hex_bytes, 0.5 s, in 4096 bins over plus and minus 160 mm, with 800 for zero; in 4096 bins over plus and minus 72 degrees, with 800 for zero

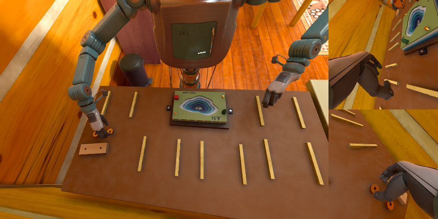R -376 666 247, 0 100 0, 24 0 -97, 41, tips 15 19 124, 23 75 125, 6 75 125. L 373 583 291, 6 89 -46, 78 24 57, 28, tips 16 -17 107, 16 -76 107, 6 -43 74. Base. Camera 722, -11 89 45, 99 12 0

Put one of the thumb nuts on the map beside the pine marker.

7FD7F38FB800800800930800800800800800800800800800800800800800800800B57800800800800800800800800800800800800
